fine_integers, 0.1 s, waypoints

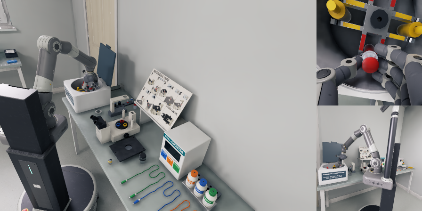R 584 -69 951, 13 11 -99, 82 -57 4, 26, tips 0 -24 176, 30 18 177, 0 25 179, -30 18 177. Base. Camera -810 -751 1844, 83 4 -56, 13 -98 12
58385,-6883,95127,-27392,-14343,-2584,2551,0,-2409,17589,3034,1813,17716,0,2472,17868,-3034,1771,17725,0,0,0

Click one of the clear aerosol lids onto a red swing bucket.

58598,-6689,94577,-27830,-14594,-706,1072,0,-1790,17409,3034,1779,17720,0,1384,17569,-3034,1736,17728,0,0,1
